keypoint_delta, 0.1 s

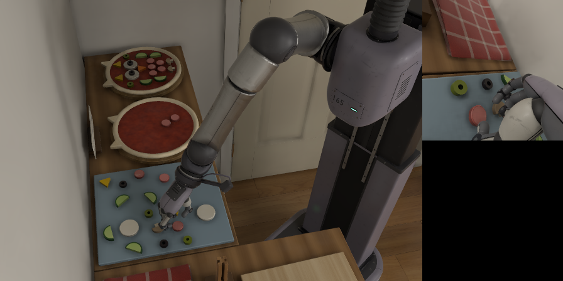R -76 955 647, 0 100 0, -73 1 -68, 19, tips 14 17 91, 14 61 92, 5 36 62, -8 34 56. Base. Camera 987, 1 72 69, 100 -1 0

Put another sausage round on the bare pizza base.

R500518500500500500500500500t500500500i500500500m500500499r500500500 B500500500
